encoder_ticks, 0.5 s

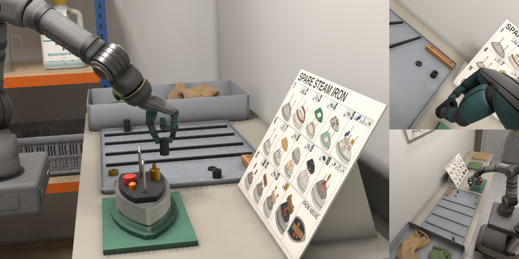R joints 52 11 19 110 39 39 -58, 467 -163 127, 0 17 -99, 100 1 0, 7, tips 13 26 104, 13 53 105, 5 38 52. Torso joints 464. Base. Camera 355 -1471 467, 13 96 -24, 99 -15 -4
2643,2173,2265,3297,2493,2495,1387,7,13,26,104,13,53,105,5,38,52,464,0,0,2048

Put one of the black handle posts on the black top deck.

2734,2261,2184,3056,2445,2719,1348,0,14,39,100,14,41,101,5,38,52,464,0,0,2048
